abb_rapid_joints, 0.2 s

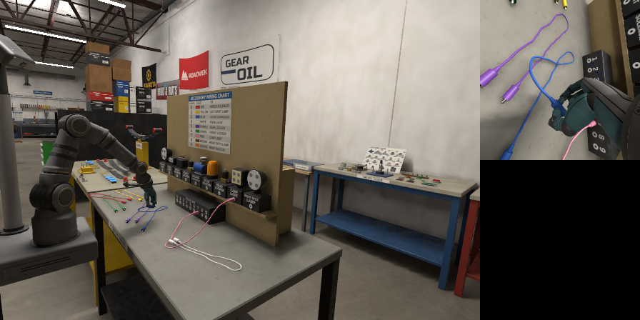R joints -40 15 -25 120 8 23 -35, 448 101 949, -6 -37 -93, 75 59 -29, 3, tips 15 27 90, 16 49 92, 5 38 53. Torso joints 579. Base. Camera 10 -1085 1383, 63 76 -15, 77 -64 4
MoveAbsJ [-39.8,14.8,-25.1,120.1,7.7,22.8,-34.6], vmax, fine, tool0;
g_MoveTo 3.4;
Set_thumb [14.8,27.2,89.8];
Set_index [16.1,48.5,91.8];
Set_middle [5.2,37.8,53.1];
Set_torso [578.5];
Set_base [0.0,0.0,0.0];

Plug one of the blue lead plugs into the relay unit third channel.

MoveAbsJ [-19.8,14.8,-5.2,120.3,30.8,19.3,-72.9], vmax, fine, tool0;
g_MoveTo 0.0;
Set_thumb [16.8,42.6,81.1];
Set_index [18.2,33.6,81.7];
Set_middle [5.2,37.8,53.0];
Set_base [0.0,-0.1,0.0];
